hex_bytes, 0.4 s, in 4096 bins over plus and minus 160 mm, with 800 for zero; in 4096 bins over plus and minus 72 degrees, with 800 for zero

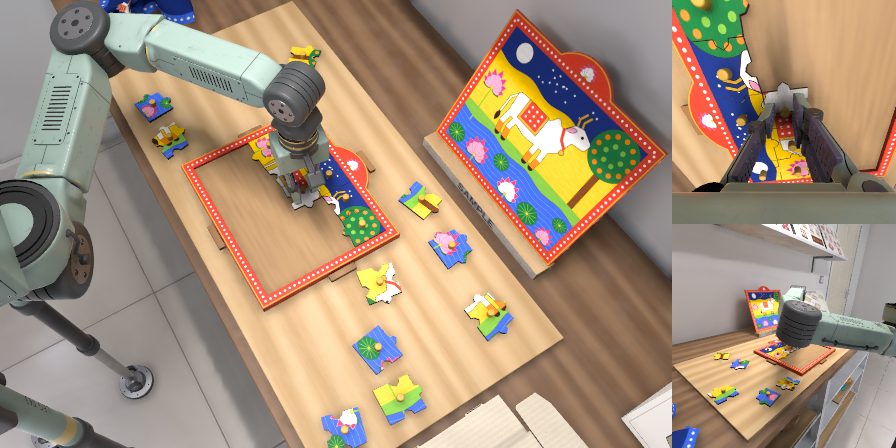R -58 899 559, 0 100 0, -93 0 -37, 22. Base. Camera 1764, 0 88 47, 100 0 0

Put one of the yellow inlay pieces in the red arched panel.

8907D36DB800800800957800800800
